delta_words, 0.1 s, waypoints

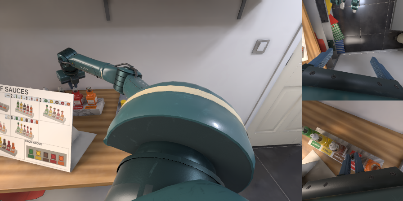R -414 374 644, -35 86 37, 73 1 69, 12. L -463 143 -165, 0 100 0, -25 0 -97, 110. Base. Head -76 36. Camera 1398, 0 59 81, 100 0 0

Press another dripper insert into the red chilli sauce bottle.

R down 1 tipnear 1 cw 1 open 16 L right 0 B500500500 E501500
